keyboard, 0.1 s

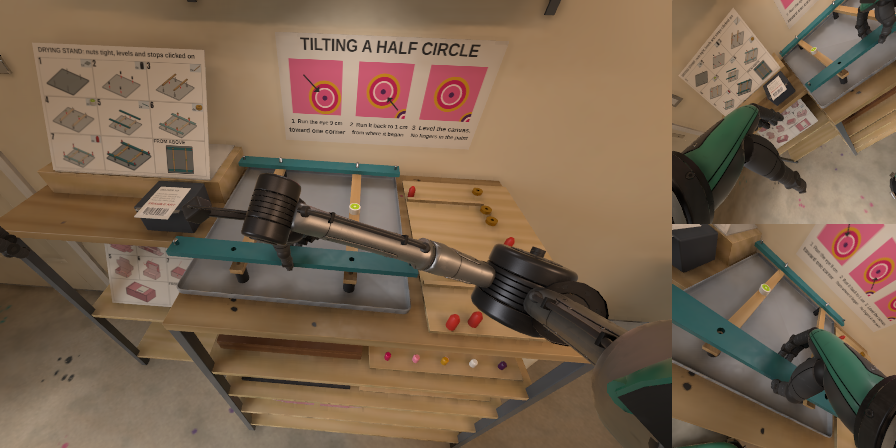R -72 392 340, -1 100 0, 8 0 100, 34, tips 15 23 124, 23 72 125, 7 72 125, -10 42 56, -22 42 51. L -405 272 178, 1 100 0, -11 0 -99, 96, tips 15 12 123, 21 -106 124, 4 -106 125, -13 -107 122, -28 -104 102. Base. Head -15 38. Camera 490, 2 68 73, 100 -2 0

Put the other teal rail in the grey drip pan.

R> a1 f1 x15
